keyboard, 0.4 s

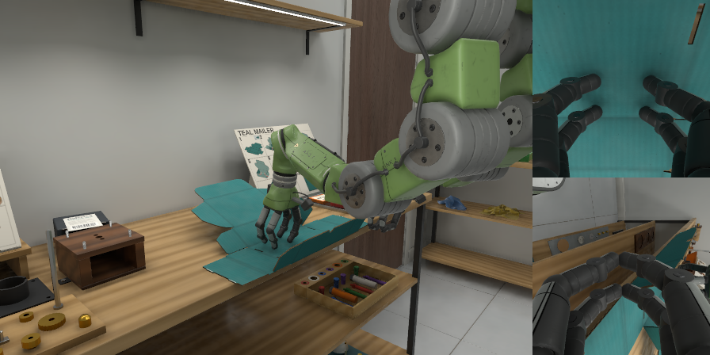R 310 356 1036, -57 53 -62, -40 -85 -36, 0, tips 19 -8 146, 18 5 146, -18 7 145, -18 -6 146. L 26 357 943, -11 99 12, -71 1 -71, 40, tips 18 28 146, 18 -28 146, -18 -28 147, -18 28 147. Base. Camera 377, 0 20 98, 100 1 0

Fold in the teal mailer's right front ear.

R> a12 f9 s37 k3 j1 L> z4
